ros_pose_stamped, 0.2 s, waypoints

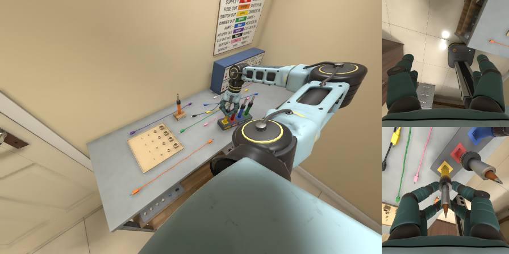R 263 -596 134, -3 10 -99, -97 -26 1, 16, tips 18 -16 130, 19 16 131, -19 5 126, -19 -5 126. L 391 268 328, 0 0 -100, 0 -100 0, 112, tips 19 66 131, 19 -66 131, -19 -66 131, -19 66 131. Base. Head -52 50. Camera 100 -62 619, 40 -51 -76, -78 -62 0
right_pose: {position: {x: 0.2629, y: -0.5959, z: 0.1336}, orientation: {x: -0.792, y: 0.608, z: 0.044, w: 0.028}}
right_gripper: {position: 0.0162}
right_thumb: {thumb_x: 0.0184, thumb_y: -0.0161, thumb_z: 0.1299}
right_index: {index_x: 0.0186, index_y: 0.0164, index_z: 0.1306}
right_middle: {middle_x: -0.0186, middle_y: 0.0053, middle_z: 0.1260}
right_ring: {ring_x: -0.0186, ring_y: -0.0047, ring_z: 0.1260}
left_pose: {position: {x: 0.3907, y: 0.2682, z: 0.3276}, orientation: {x: -1.000, y: 0.000, z: 0.001, w: 0.000}}
left_gripper: {position: 0.1117}
left_thumb: {thumb_x: 0.0186, thumb_y: 0.0661, thumb_z: 0.1310}
left_index: {index_x: 0.0186, index_y: -0.0661, index_z: 0.1310}
left_middle: {middle_x: -0.0186, middle_y: -0.0661, middle_z: 0.1310}
left_ring: {ring_x: -0.0186, ring_y: 0.0661, ring_z: 0.1310}
base: {forward: 0.0000, left: 0.0000, turn_left: 0.000}
head: {pan: -0.901, tilt: 0.864}

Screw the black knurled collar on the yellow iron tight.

right_pose: {position: {x: 0.2730, y: -0.5964, z: 0.1337}, orientation: {x: -0.597, y: 0.801, z: 0.031, w: 0.038}}
right_gripper: {position: 0.0016}
right_thumb: {thumb_x: 0.0184, thumb_y: 0.0059, thumb_z: 0.1199}
right_index: {index_x: 0.0186, index_y: -0.0176, index_z: 0.1116}
right_middle: {middle_x: -0.0186, middle_y: -0.0147, middle_z: 0.1140}
right_ring: {ring_x: -0.0186, ring_y: 0.0153, ring_z: 0.1140}
left_pose: {position: {x: 0.3906, y: 0.2686, z: 0.3276}, orientation: {x: -1.000, y: 0.000, z: 0.001, w: 0.000}}
base: {forward: 0.0000, left: -0.0001, turn_left: 0.000}
head: {pan: -0.899, tilt: 0.865}
